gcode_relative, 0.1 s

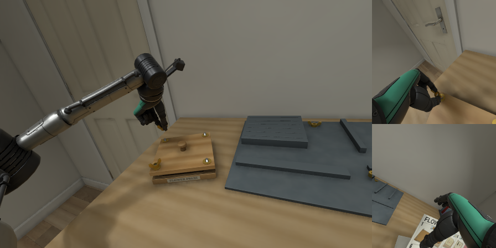R 449 -341 338, 43 0 -90, 90 0 43, 96, tips 15 -12 123, 21 106 124, 4 106 125, -13 107 122, -28 104 102. L 541 470 107, 18 -1 -98, -14 -99 -1, 4, tips 15 -32 125, 16 -58 126, 7 -44 65, -10 -43 58, -22 -41 52. Base. Head 39 11. Camera 216 59 333, 67 62 -42, 60 -78 -19

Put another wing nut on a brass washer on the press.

T2 G91 G1 X-0.6 Y1.5 Z-8.1 A0.0 B0.0 C0.1 S0.0
T2 M100 (thumb) 0.0 1.0 0.0
T2 M100 (index) -0.1 -1.9 0.5
